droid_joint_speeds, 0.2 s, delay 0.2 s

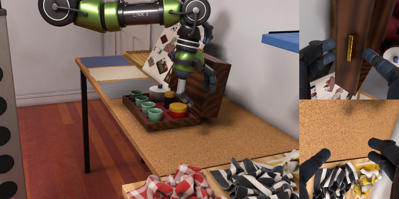R joints 42 -9 105 -9 -105 -44, 358 -437 943, 45 0 -89, 89 0 45, 58, tips 0 -38 145, 12 37 146, -12 37 147. L joints -44 43 46 9 -105 30, 554 -217 1031, 37 -10 -93, -89 24 -38, 42, tips 0 30 145, 12 -29 147, -12 -29 147. Torso joints 811. Base. Camera -286 -1079 1263, 55 75 -35, 81 -58 3

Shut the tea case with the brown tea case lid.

[0.00, 0.00, 0.00, 0.00, 0.00, 0.00, 0.54, 0.000, 0.000, 0.000, 0.000, 0.000, 0.000, 0.000, 0.000, 0.000, 0.01, -0.03, -0.07, 0.05, 0.09, 0.02, 0.67, 0.000, 0.000, 0.000, 0.000, 0.000, 0.000, 0.000, 0.000, 0.000, 0.000, 0.000, 0.000, 0.00]
